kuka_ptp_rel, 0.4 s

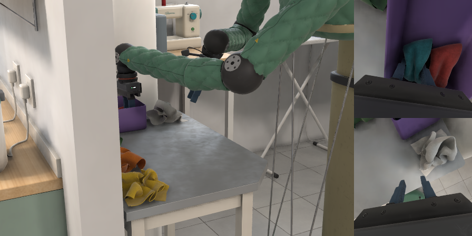R joints -21 46 -24 140 6 -85 62, 399 -288 101, 40 -10 -91, -25 -97 0, 40. L joints 43 -12 -75 69 37 -97 73, 609 -360 44, 0 8 -100, 1 -100 -8, 34. Torso joints 892. Base. Camera 1179 1256 560, -40 -87 -30, -90 43 -2

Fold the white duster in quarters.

R: PTP_REL {A1 -0.06, A2 -0.01, A3 -0.03, A4 -0.11, A5 -0.07, A6 0.16, A7 0.01}
L: PTP_REL {A1 1.94, A2 0.38, A3 2.05, A4 3.82, A5 1.77, A6 -3.69, A7 0.72}
L: GRIP(37.4)
SET_torso({t1 1.2})
